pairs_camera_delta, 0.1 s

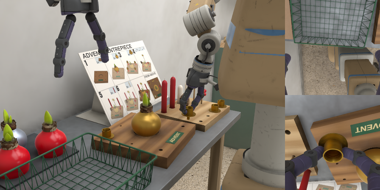R 155 47 1000, -19 86 47, -70 22 -68, 22, tips 0 -19 145, 0 20 146. L -119 -66 611, 0 95 31, 46 -28 84, 126, tips 0 75 146, 0 -74 147. Base. Camera 464, 0 -95 -31

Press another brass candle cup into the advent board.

R: position x=-32 y=+11 z=-45 rotation rx=-0.1 ry=-7.1 rz=-2.4 grip=-15 thumb thumb_x=+0 thumb_y=+20 thumb_z=-9 index index_x=+0 index_y=-29 index_z=-13 | L: position x=+0 y=+0 z=+0 rotation rx=+0.1 ry=+0.0 rz=+0.0 | base forward=+0 left=+0 turn_left=+0.0
